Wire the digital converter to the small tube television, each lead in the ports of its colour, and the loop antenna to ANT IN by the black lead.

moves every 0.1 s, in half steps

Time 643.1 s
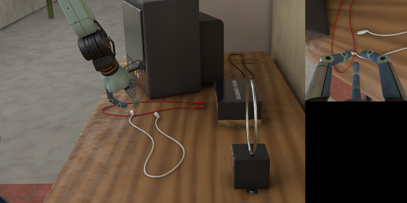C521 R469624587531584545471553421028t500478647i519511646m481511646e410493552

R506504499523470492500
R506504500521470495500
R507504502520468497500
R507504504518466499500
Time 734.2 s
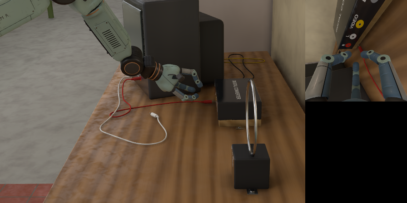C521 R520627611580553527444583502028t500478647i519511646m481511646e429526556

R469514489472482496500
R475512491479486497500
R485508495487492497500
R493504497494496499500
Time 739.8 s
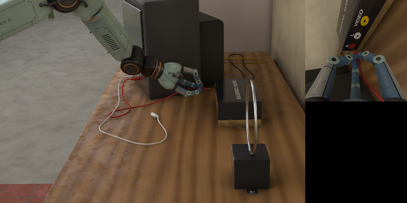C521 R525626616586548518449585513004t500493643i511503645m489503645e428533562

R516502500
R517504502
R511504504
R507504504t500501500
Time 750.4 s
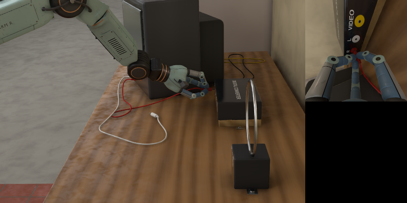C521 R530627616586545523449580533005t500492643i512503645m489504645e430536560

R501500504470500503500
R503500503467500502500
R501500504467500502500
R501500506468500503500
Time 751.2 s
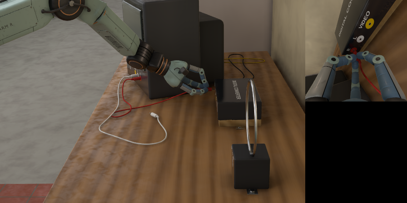C521 R530627617585552509448585510004t500493643i511503645m489503645e428538564

R501502496532500497500
R501504496533500498500
R501502496533500498500
R501502496532500497500
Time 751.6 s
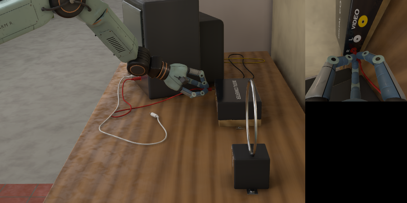C521 R530627616586547521449581530004t500493643i511503645m489503645e430536561

R501502496530500497500
hold
R502500500506500499500
R502500501502500500500
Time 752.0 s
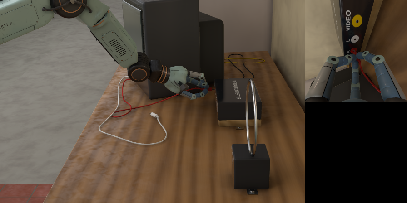C521 R530627616587542527450577541004t500493643i511503645m489503645e431536559

hold
hold
R503500503500508500500
R501500506500516500500
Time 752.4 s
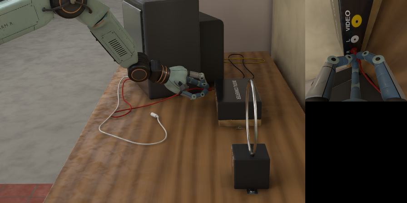C521 R530627616587542526450576541004t500493643i511503645m489503645e431537560

R501498506499516506500
R503498503501508512500
R504494499501496512500
R503496493502486510500
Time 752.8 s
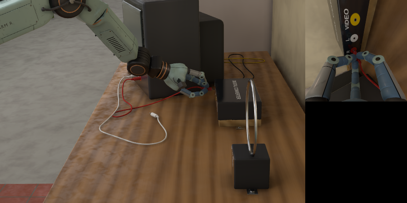C521 R530626616585548521448573545004t500493643i511503645m489503645e430536561

R502500491500480502500
R502504491499478496500
R502506491500482490500
R501506496501488485500
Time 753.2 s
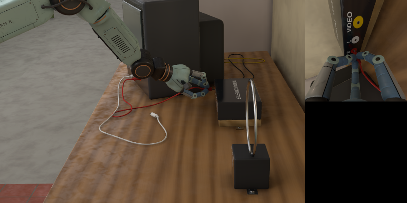C521 R530626615582547531444573538004t500493643i511503645m489503645e432534556

R498508500500498484500
R499508502498506484500
R499508506499514486500
R500504510500518490500
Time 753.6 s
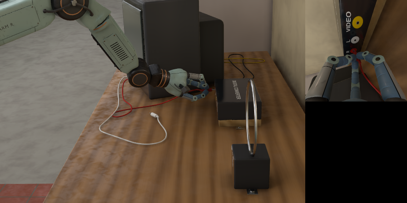C521 R530627615588537529454580539004t500493643i511503645m489503645e432538559

R500502510501522498500
R502498508501522504500
R501496506500518510500
R503494505502510516500
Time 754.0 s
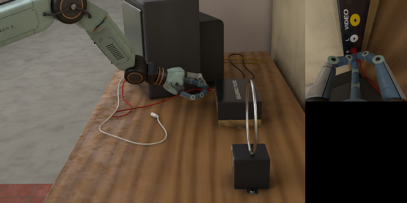C521 R530627617591538516459579546004t500493643i511503645m489503645e429541564

R504492501504502518500
R503492497504494516500
R505494495501486512500
R504498493500480508500
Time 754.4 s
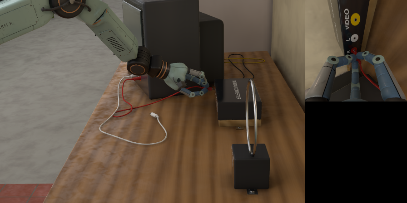C521 R530626617585548520449573545004t500493643i511503645m489503645e430536561

R504500489500478502500
R502502489501480496500
R501506494500486490500
R500506500499496488500
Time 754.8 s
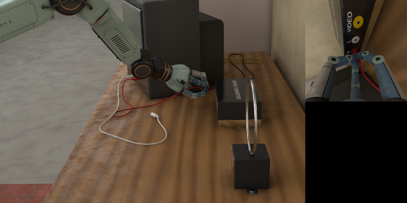C521 R530626615583546531445574538004t500493643i511503645m489503645e432534557

R499506504500504490500
R499504504501510496500
hold
hold
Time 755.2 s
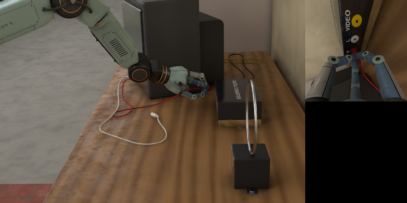C521 R530627616586542527450576541004t500493643i511503645m489503645e431536559

hold
R501500506500510500500
R502500508500518500500
R504498507499516506500
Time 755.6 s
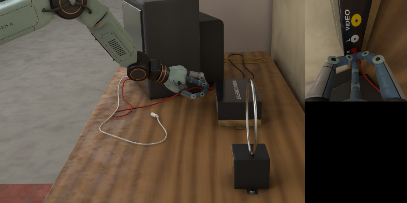C521 R530627616588542522452576544004t500493643i511503645m489503645e430538561

R503496503501508514500
R503494497501496512500
R504496493502484508500
R504498491500480502500
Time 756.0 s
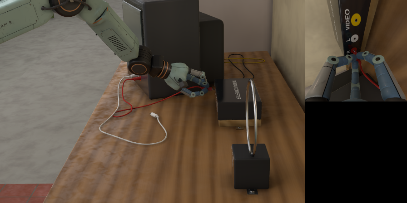C521 R530626616584549524446572544004t500493643i511503645m489503645e430535559

R502502491501480496500
R501508494500482490500
R501508496499488486500
R500508500500498484500
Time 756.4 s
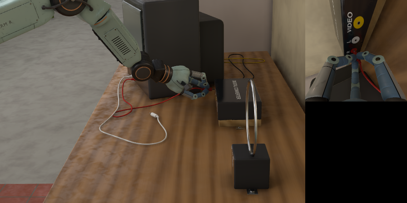C521 R530627615583545533445575537004t500493643i511503645m489503645e432535556

R499508502500506484500
R499506506499512486500
R500504510500518490500
R500502510501522498500
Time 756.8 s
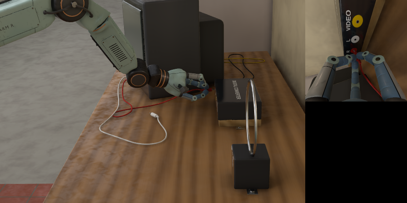C521 R530628616590535526456580541004t500493643i511503645m489503645e431540561

R502498508501522504500
R503496505500516510500
R503494505502510516500
R504492501504502518500
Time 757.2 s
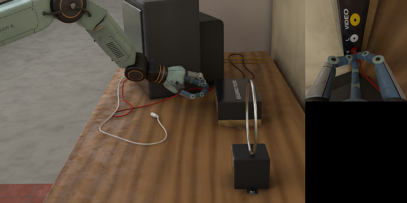C521 R530627617590541516456577546004t500493643i511503645m489503645e429540564

R503494497504494516500
R505494495501486514500
R504496493500482510500
R504500489500480502500
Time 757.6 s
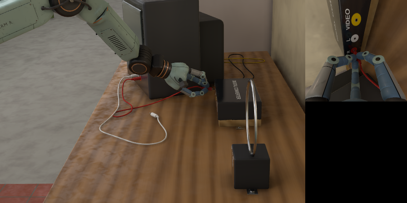C521 R530626616584549523446572543004t500493643i511503645m489503645e430535560

R502504489501480496500
R501506494500486490500
R502506500501496485500
R501506504500504490500
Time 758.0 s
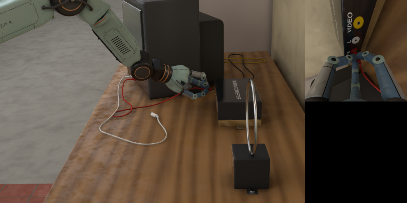C521 R530626615584544531447575538004t500493643i511503645m489503645e432535557

R501504506499510496500
R501500504
hold
R502500500
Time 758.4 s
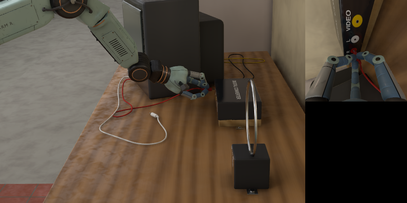C521 R530627616586543527450576540004t500493643i511503645m489503645e431537559

hold
hold
hold
hold
R503500503500510500500
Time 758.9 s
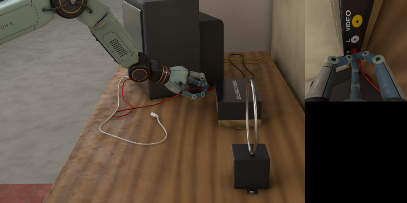C521 R530627615587543526450576541004t500493643i511503645m489503645e431537559

R501500506500518502500
R501498506501516506500
R505496503501508512500
R504494499501496512500
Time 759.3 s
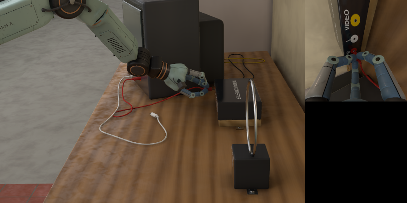C521 R530626617586547519449573545004t500493643i511503645m489503645e430537562

R505496495502484510500
R504500491502478501500
R502502489501478496500
R503506493500484490500
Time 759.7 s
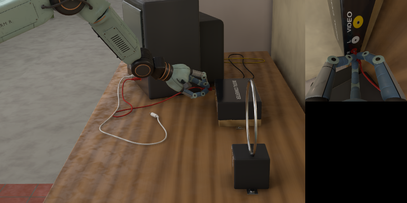C521 R530626615582547531444573539004t500493643i510503645m489503645e432534557

R501508496499490486500
R500508500500496484500
R500508502500504484500
R499506506499514486500
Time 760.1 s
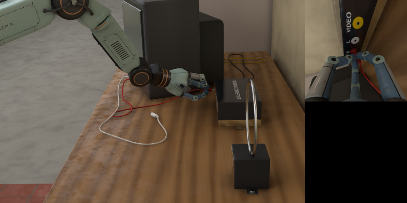C521 R530627615587538531452579538004t500493643i511503645m489503645e432537558

R500504510500520490500
R502502510501522498500
R502498510501520504500
R503496505500516510500
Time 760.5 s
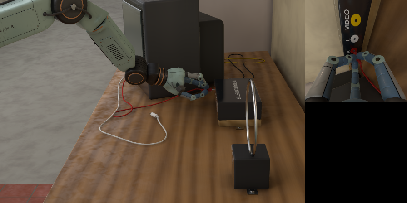C521 R530627616591538518458579545004t500493643i511503645m489503645e430541563

R503494503501510514500
R504492501504502516500
R504494499504494518500
R505494495503486514500
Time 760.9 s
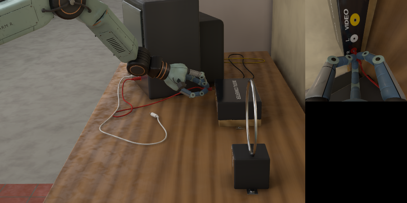C521 R530626617586547519450573546004t500493643i511503645m489503645e430538562

R504496493502482508500
R504500491500478502500
R504502491499478496500
R503506493500488490500
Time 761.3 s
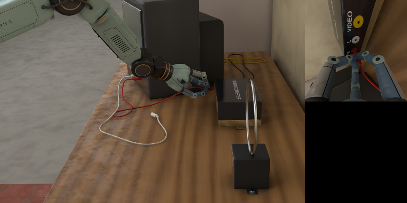C521 R530626615583547531444573539004t500493643i510503645m489503645e432534557

R500508498499496488500
R501506504500504490500
R501502506501510496500
R501500504
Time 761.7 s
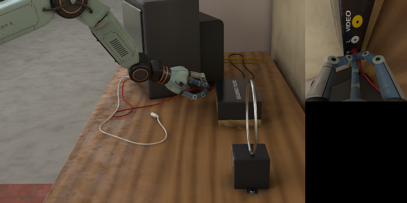C521 R530627616586543528449576541004t500493643i511503645m489503645e432537559

hold
hold
hold
hold
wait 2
